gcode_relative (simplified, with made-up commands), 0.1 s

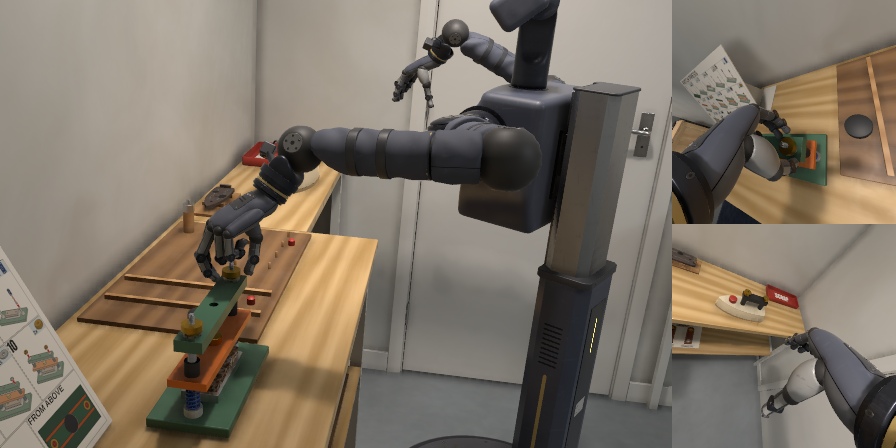R 539 -324 279, 0 0 -100, 100 1 0, 96, tips 15 -12 123, 21 106 124, 4 106 125, -13 107 122, -28 104 102. L 198 677 160, 0 0 -100, -45 -89 0, 41, tips 15 -18 124, 24 -75 125, 6 -75 125, -10 -41 66, -22 -39 59. Base. Camera -587 1397 621, 59 -74 -33, -77 -64 6

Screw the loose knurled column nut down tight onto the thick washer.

G4 P0
